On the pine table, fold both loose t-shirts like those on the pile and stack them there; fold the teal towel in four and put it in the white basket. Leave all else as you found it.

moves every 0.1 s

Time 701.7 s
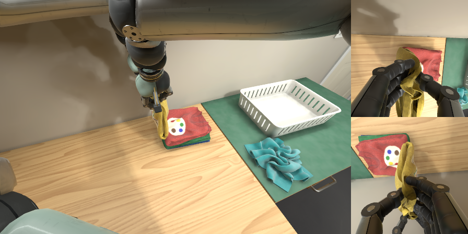C546 R483578350496591541404507474004t500486644i523502645m500508648r477503645e551502287 L476581380517595524594476526004t500516644i523500646m500495647r477501645e407509315 E516545

R501499498
hold
hold
hold
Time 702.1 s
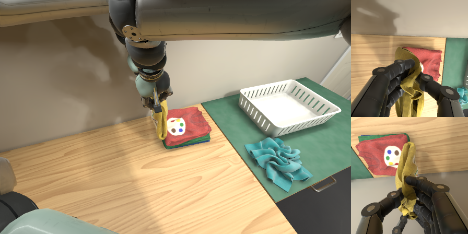C546 R483578349496591541404507474004t500486644i523502645m500508648r477503645e551502287 L476581380517595524594476526004t500516644i523500646m500495647r477501645e406509315 E516545

hold
hold
hold
hold
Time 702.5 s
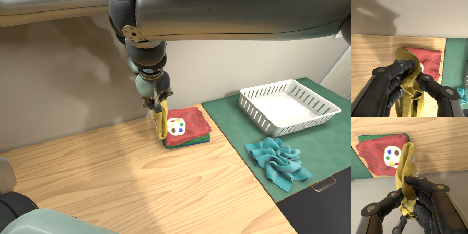C546 R483578349496591541404507474004t500486644i523502645m500508648r477503645e551502287 L476581380517595524594476526004t500516644i523500646m500495647r477501645e406509315 E516545

hold
hold
R503503499 L502503499
R505507500 L504506500
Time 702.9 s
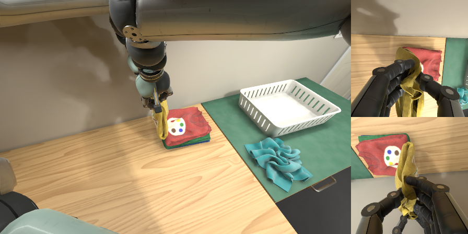C546 R483579350496591541404507474004t500486644i523502645m500508648r477503645e552502288 L476581380517595524594476526004t500516644i523500646m500495647r477501645e407509315 E516545

R506508501 L505508501501500500500
R506508500500500501500 L505508501
R506508500 L506507500
R506507500 L507506500500500499500
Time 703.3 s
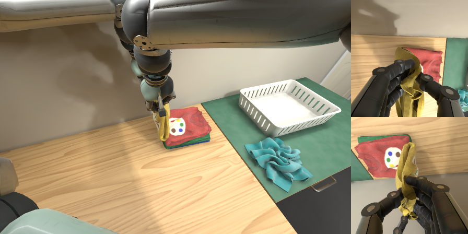C546 R485583350495591541404506474004t500486644i523502645m500508648r477503645e554505289 L478585381518595525594476526004t500516644i523500646m500495647r477501645e408510317 E516545

R508505501 L508505501
R510504502e507501501 L509505502
R512504502499500501500e509501501 L511504502
R513504502 L513503502500501500500
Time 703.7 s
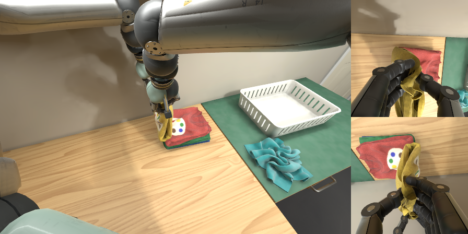C546 R489586352495591540404506474004t500486644i523502645m500508648r477503645e558505289 L482588382518595524593475526004t500516644i523500646m500495647r477501645e411511319 E516545

R513504502 L513502503
R514504502499500500500 L513503503499500500500
R514504503 L513503503
R513504503499500501500 L513504502499500500500
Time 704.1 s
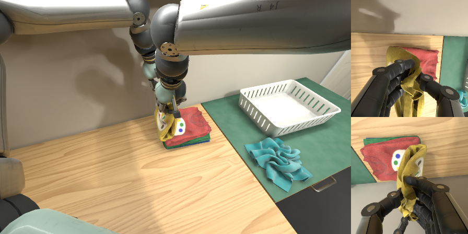C546 R495588353494592539404505474004t500486644i523502645m500508648r477503645e562507290 L488590384518596523594476526004t500516644i523500646m500495647r477501645e416512322 E516545

R513504502 L513504503
R514505503 L513504503499501500500
R514505503499500500500 L513504503
R514505503 L513504503499500500500
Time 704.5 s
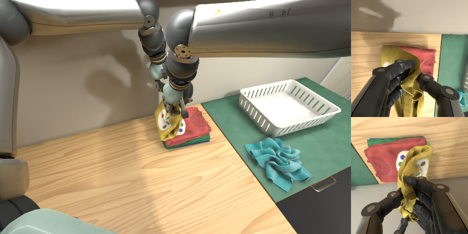C546 R500590355494592538404504474004t500486644i523502645m500508648r477503645e567508291 L492592385518596521594476525004t500516644i523500646m500495647r477501645e422513324 E516545

R513505503500500501500 L513504502499500500500
R512506502500500501500 L513505502
R512506502 L511505502499500500500
R511506502499500500500 L511505502
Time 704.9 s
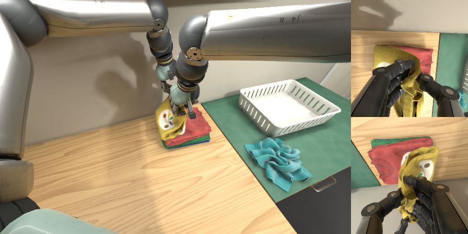C546 R506593357493592537404503474004t500486644i523502645m500508648r477503645e572510291 L498594387518596519594477526004t500516644i523500646m500495647r477501645e427514326 E516545

R510506502 L510505502499500501500
R510506501 L509505502
R510506501500500501500 L509505502
R509505501499500501500 L509505501499501500500
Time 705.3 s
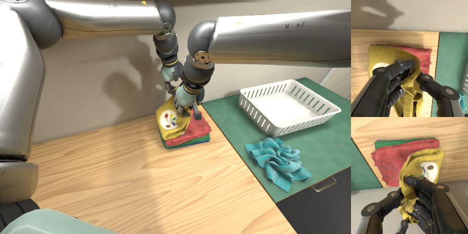C546 R509596358493593536404503474004t500486644i523502645m500508648r477503645e575512291 L502597388518597518594478526004t500516644i523500646m500495647r477501645e433516327 E516545

R508505501 L509505501
R508505502 L508505501
R508505501 L508504502500500500500
R508504501 L508503501499500500500
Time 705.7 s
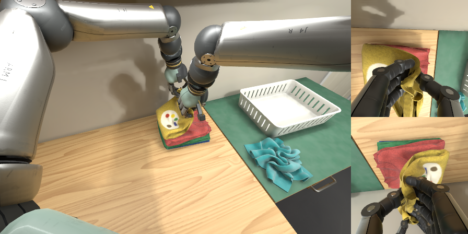C546 R513599359492593536404502474004t500486644i523502645m500508648r477503645e577514291 L506600390518597517594478526004t500516644i523500646m500495647r477501645e437517329 E516545

R505503500 L505502500
R502500499
hold
L500498498
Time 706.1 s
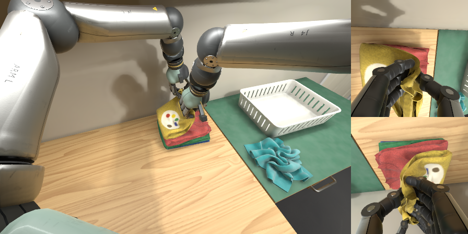C546 R514600360492593536404502474004t500486644i523502645m500508648r477503645e578515291 L507601390518597516594479526004t500516644i523500646m500495647r477501645e438518329 E516545

hold
hold
hold
hold
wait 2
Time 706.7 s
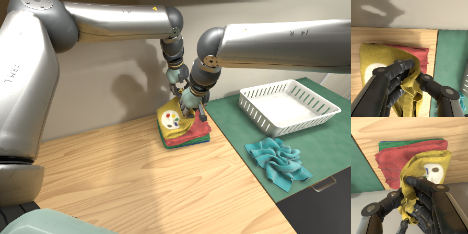C546 R514600360492593536404502474004t500486644i523502645m500508648r477503645e578515291 L507601390518597516594479526004t500516644i523500646m500495647r477501645e439518329 E516545

R504502500499500501500 L504502500
R507505501 L507504501
R509506502499500500500e502503501 L509506501499500500500
R509506501499500500500e502502501 L509506501
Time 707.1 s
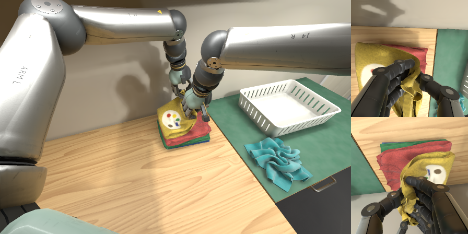C546 R517602361491594534404501474004t500486644i523502645m500508648r477503645e579516291 L510603391518597515594479526004t500516644i523500646m500495647r477501645e441519330 E516545

R509506501499500500500 L508506501499500500500
R509507501499500500500 L509506501
R510508502 L510507502
R511508502499500501500 L510508502499501500500
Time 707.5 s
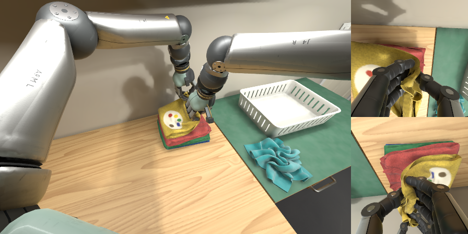C546 R521606362491594533404500474004t500486644i523502645m500508648r477503645e582518292 L514607392518597514594479526004t500516644i523500646m500495647r477501645e446522331 E516545

R510509502498500501500 L510508502
R510509502 L510509502499500500500
R510510502499500500500 L509510502
R510511502499500501500 L509509502
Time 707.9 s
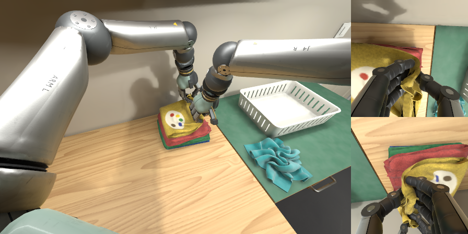C546 R525611363490595530404499473004t500486644i523502645m500508648r477503645e584521292 L518611394518598512594480526004t500516644i523500646m500495647r477501645e452525331 E516545

R509511502 L510510502500500500500
R509511502499500501500 L509510502499500500500
R508511502499500501500 L508510501
R507511501499500501500 L507510501500500501500
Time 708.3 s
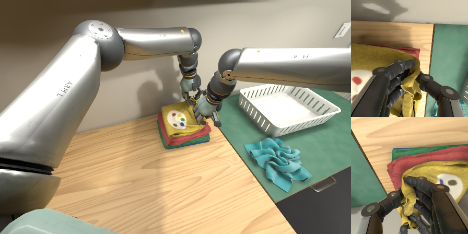C546 R529616365489595529404497473004t500486644i523502645m500508648r477503645e586524293 L522616395517598511595480526004t500516644i523500646m500495647r477501645e458529332 E516545

R506510501 L505510501
R505510501500500501500 L505509500499501500500
R504509501 L504510500
R504509500500500501500 L504509500499500501500
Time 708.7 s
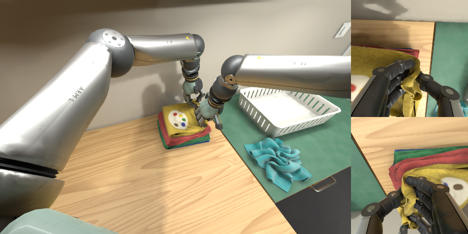C546 R531621365488595528404495473004t500486644i523502645m500508648r477503645e588528293 L524621396517598509595481526004t500516644i523500646m500495647r477501645e463533331 E516545

R503508500 L503509500
R503507500500500501500 L503508500
R502504499 L501505499500500500500
hold
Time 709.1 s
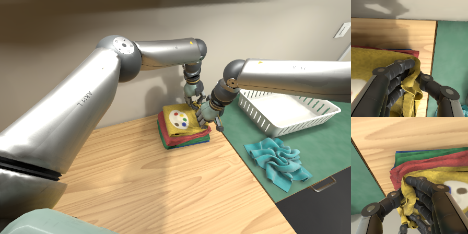C546 R532624366486595528404494473004t500486644i523502645m500508648r477503645e589530293 L525624396516598508595483526004t500516644i523500646m500495647r477501645e467536331 E516545

hold
hold
hold
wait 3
R500499500m500494497r500499500 L499499498499500500500i500501500m500506498
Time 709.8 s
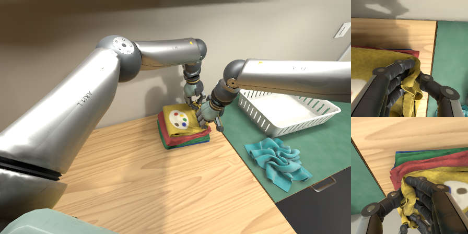C546 R532624366487595528404494473004t500486644i523502645m500508648r477503645e589530293 L525624396516598508595483526004t500516644i523500646m500495647r477501645e467536331 E516545

R501499500t500503499i500504501m500498498r500503500 Lt500495499i500496500m500501498r500495500
R502499500t500498501i500511502m500505499r500510501 L501500499t500499500i500488501m500493499r500487501
R502499500t500501501i500508502m500504499r500508501 L502500499t500497501i500489501m500495499r500489501
R503499500t500497501i500509501m500507499r500510501 L502500499t500501501i500487501m500492499r500487501
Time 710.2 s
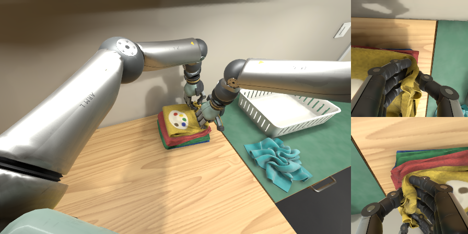C546 R533624366487595528404494473008t500486645i523510646m500511647r477509646e589530293 L525624396516598507595483526008t500515644i523492646m500489647r477492646e469536331 E516545

R503499500t500499501i500504500m500504500r500504501e498498500 L502499499t500500501i500492501r500494501
R503499500t500496500i500506500m500505500r500506500 L502499499t500504500i500493500m500493500r500493501
R502499500t500499500i500502500m500501500r500502500 L502499499t500501500i500499500m500498500r500498500
R503499499t500496500i500504500m500503500r500504500 L502499498t500504500i500497500m500497500r500496500
